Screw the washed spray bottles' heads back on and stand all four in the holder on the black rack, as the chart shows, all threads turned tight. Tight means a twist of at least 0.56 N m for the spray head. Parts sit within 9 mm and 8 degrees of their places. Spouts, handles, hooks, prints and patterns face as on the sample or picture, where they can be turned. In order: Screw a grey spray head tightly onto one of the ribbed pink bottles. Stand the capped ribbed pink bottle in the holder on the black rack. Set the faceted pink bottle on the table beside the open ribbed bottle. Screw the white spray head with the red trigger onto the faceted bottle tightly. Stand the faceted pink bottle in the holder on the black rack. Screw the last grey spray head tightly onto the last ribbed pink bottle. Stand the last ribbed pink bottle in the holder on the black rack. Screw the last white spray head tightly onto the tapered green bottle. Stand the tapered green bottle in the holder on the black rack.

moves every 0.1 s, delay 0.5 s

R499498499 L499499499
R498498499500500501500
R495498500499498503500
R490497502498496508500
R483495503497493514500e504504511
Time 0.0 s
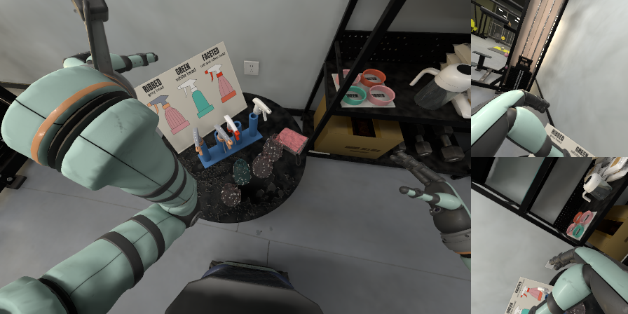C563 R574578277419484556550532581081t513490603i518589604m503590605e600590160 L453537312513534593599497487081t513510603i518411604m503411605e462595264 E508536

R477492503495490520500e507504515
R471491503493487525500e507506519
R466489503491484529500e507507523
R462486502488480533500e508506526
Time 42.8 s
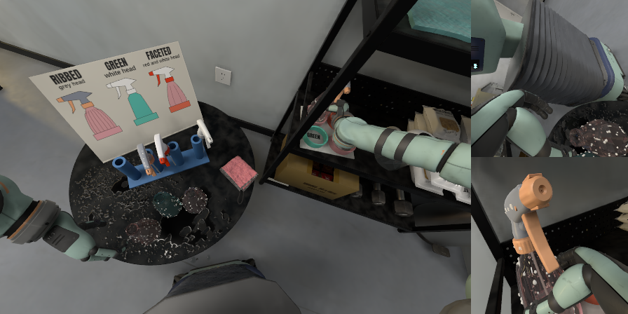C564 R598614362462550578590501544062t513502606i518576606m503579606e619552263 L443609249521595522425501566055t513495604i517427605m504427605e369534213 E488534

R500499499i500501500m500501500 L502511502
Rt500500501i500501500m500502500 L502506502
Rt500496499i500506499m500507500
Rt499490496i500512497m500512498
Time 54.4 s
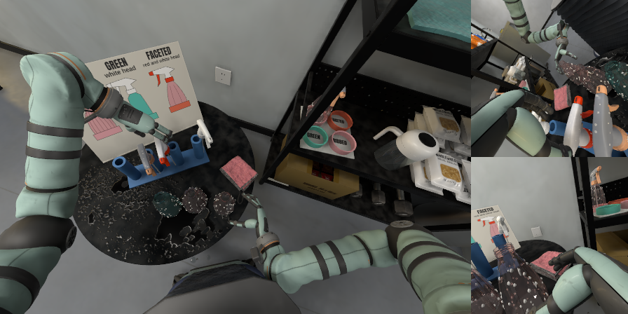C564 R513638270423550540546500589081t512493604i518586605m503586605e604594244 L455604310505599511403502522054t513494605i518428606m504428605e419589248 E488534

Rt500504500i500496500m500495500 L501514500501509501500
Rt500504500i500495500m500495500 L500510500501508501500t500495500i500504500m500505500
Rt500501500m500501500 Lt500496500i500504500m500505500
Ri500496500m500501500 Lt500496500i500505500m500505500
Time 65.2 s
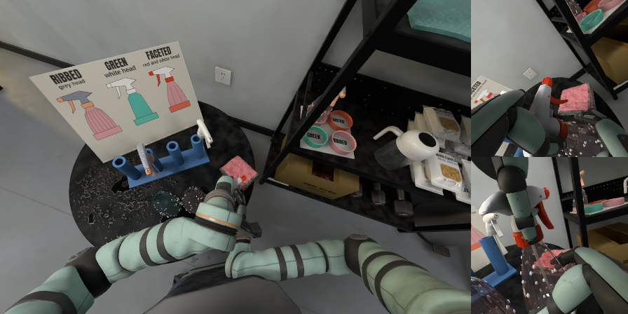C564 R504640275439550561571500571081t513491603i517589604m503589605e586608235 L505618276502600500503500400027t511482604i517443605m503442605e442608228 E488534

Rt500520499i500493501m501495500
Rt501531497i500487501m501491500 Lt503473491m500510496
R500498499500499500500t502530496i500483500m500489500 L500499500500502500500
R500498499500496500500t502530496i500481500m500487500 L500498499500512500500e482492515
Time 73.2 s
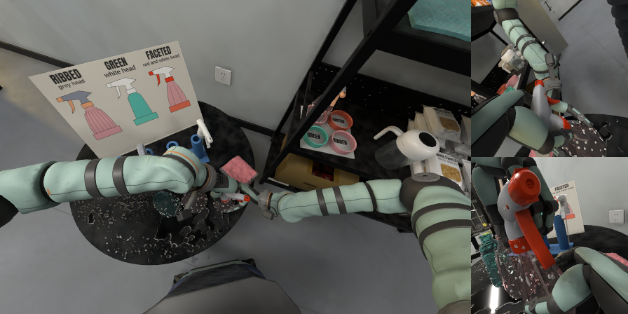C564 R506640276420551467461499592057t516506605i518575605m504578604e606574265 L505620276501600497403501475025t526482604i515442605m503446604e410572257 E488534

L500489499501490500500t491510500i502486500m501484501
L500478499t491507501i502492500m501489501
Rt501539490i498474497 L500465500
R500498499 L499457500t496501500
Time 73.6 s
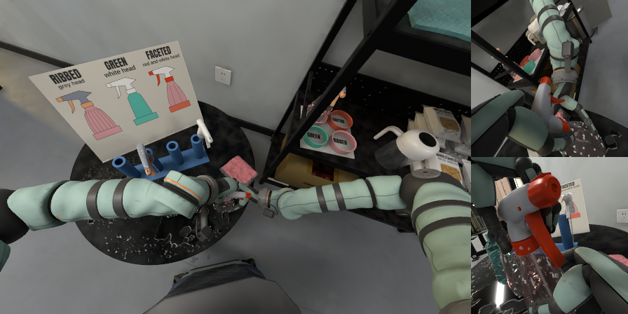C564 R505640275422550463457500590057t511507605i519575606m505579605e606573267 L505620275502600498420500439030t526484604i515440605m503443604e411578253 E488534

R504491500 L493457502502503500500
R510482502501501500500t503539489i498475497 L484462505504506500500
R518476505501505500500 L470474509507510500500
R527475507500509500500t508539490m499483498e520474492 L459485514510515499500
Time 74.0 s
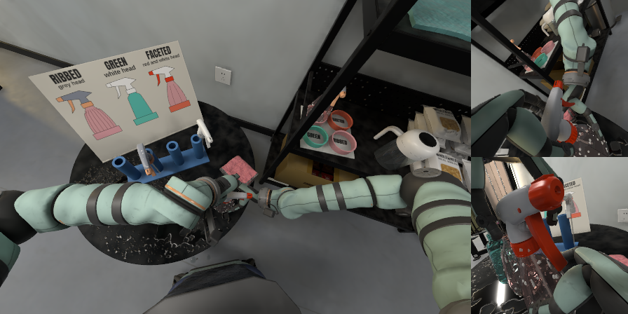C564 R505639275422550462457501590057t511507605i520575606m505579605e606572267 L505614275502600500429501430054t516494605i517427605m503428605e414580253 E488534

R540478510500517500500e525472485 L453491516512517499500
R552480514500525500500t509539490i498475497e528472477 L451494517512518500500
R558483515500529501500e526473475 L452497517510518502500
R560483515500530501500 L452498518509517504500
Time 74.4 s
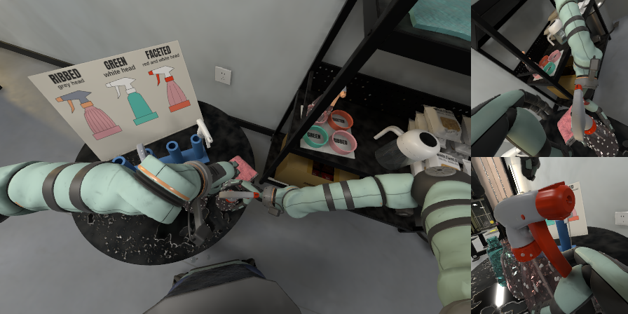C564 R509635276422550464458500591057t507507604i519574606m505579605e608569266 L500597277502600504424504435054t513494604i517427605m503427605e410569258 E488534

R561483515500530500500 L452499518507517506500
R561483516500531500500 L452501518506517507500
R560483517501531500500 L455502517505516508500
R559483516501531500500 L459503515504514508500
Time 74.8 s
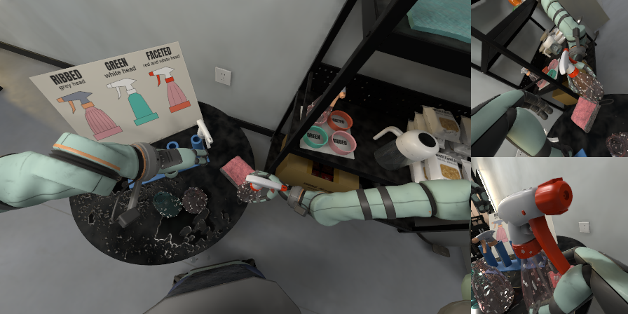C564 R532625284414550494493500600058t512506605i518575606m504579605e623553257 L477594287506598521409514461055t513494604i517427605m503427605e385559241 E488534

R559483516500531500500 L468502511503511506500
R559483517500531500500 L478500507502508505500
R556483520501530500500t505540489 L489499504501505503500
R553485524501527500500 L497499501
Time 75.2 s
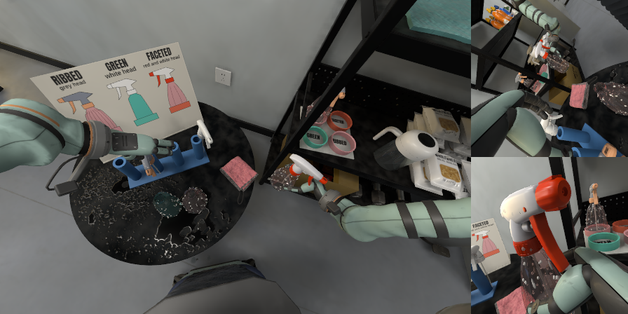C564 R559618292420551533538500593058t513506605i518575606m504578605e629540248 L455595295503596529401507486055t513494604i517427605m503427605e377549233 E488534

R546489529501522500500
R538491533501518500500
R531494537500514500500
R526495541500510500500
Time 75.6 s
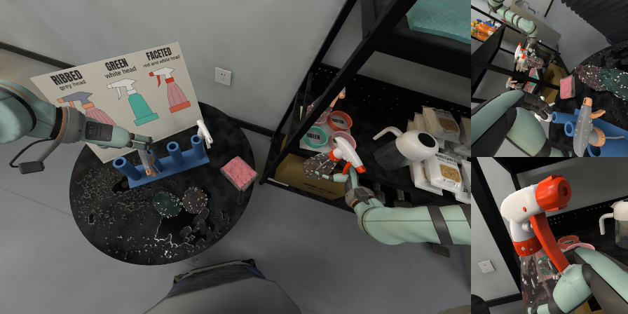C564 R586611301443550565575500566058t513506605i518575606m504578605e630530244 L445596300501595532400501499055t513494604i517427605m503427605e376548231 E488534

R522497545500507500500
R520498547500506500500
R519499548500506500500e493518519
R519499549500505500500e491518521
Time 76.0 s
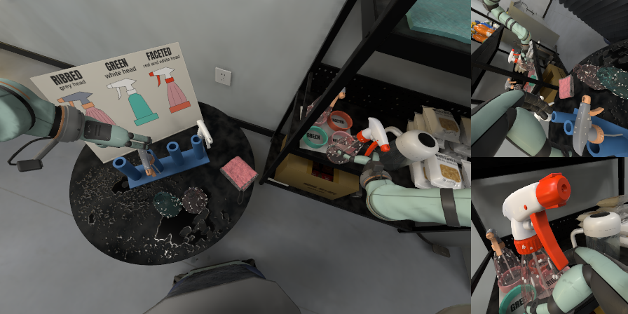C564 R602608314461550577589500545057t515506605i518575606m504578605e630527244 L445596300500595532400501500055t513494604i517427605m503427605e376548231 E488534

R518498547501504500500
R516497542501504500500
R512498533500504499500
R509498523500503499500
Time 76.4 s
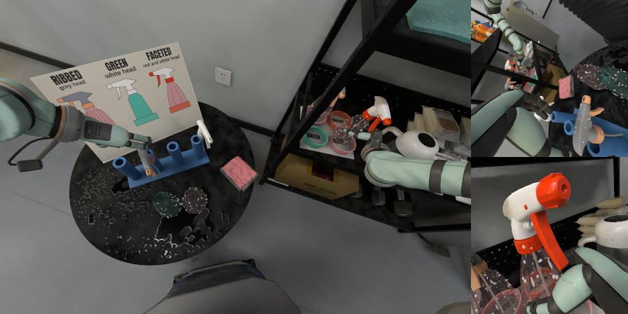C564 R614607337470550581594500534057t515506605i518575606m504578605e628532250 L445595299500595532400501500055t513494604i517427605m503427605e376548231 E488534

R504498512
Rt502540489m500485499
hold
hold
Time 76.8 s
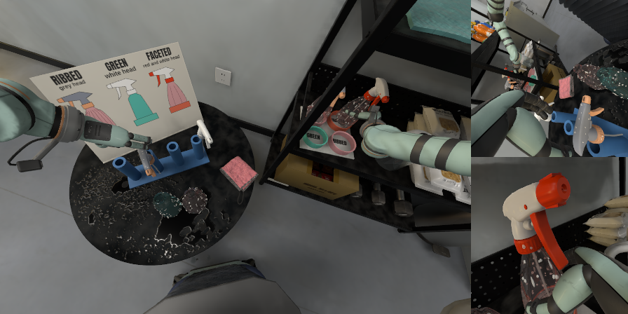C564 R621608355475550583596500529057t515506605i518575606m504578605e624540257 L445596299500595532400500499055t513494604i517427605m503427605e376548231 E488534

hold
hold
R501506497498500501500e492495513
R503513495497500502500e487490519
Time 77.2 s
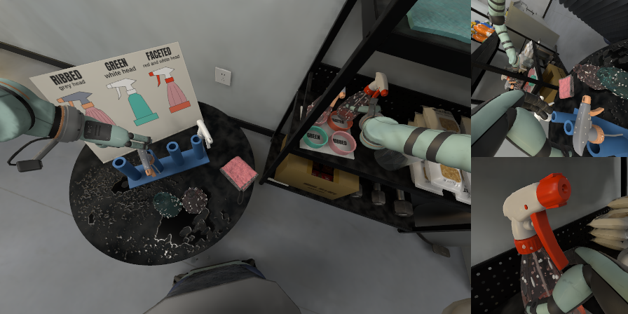C564 R622607358476550583596500528057t515506605i518575606m503578605e623541259 L445596299500595532400501500055t513494604i517427605m503427605e376548231 E488534

R504513496498500502500e490498514
R502513497498500501500t500531494i499481498m500489499
R501513498t500511500i500493500m500496500
R499511499t500499500i500501500m500501500
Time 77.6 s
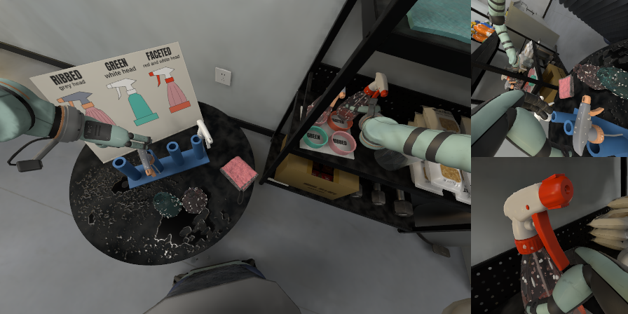C564 R622609358476551582596501528057t515506605i518575606m503578606e621540261 L445595299500595532400501500055t513494604i517427605m503427605e376548231 E488534

R499506499t501499500i500501500m500501500
Rt501500500i500502500m500502500
Rt500500499i500501500m500502500
Rt499496499i500505500m500505500
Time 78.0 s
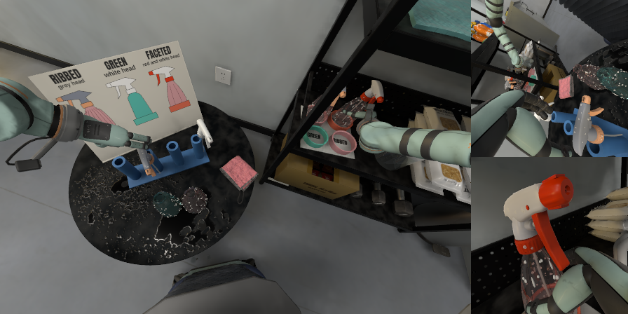C564 R624616357474553581596503528059t514506605i518575606m503579606e619540264 L445595299500595532400501500055t513494604i517427605m503427605e376548231 E488534

Rt498487499i499511499m500511499
Rt497483497i499517495m500515495 Le502510501
Rt498490498i500510496m500510496 Le505526499
Rt499498500i500503499m500503499 Le509541498
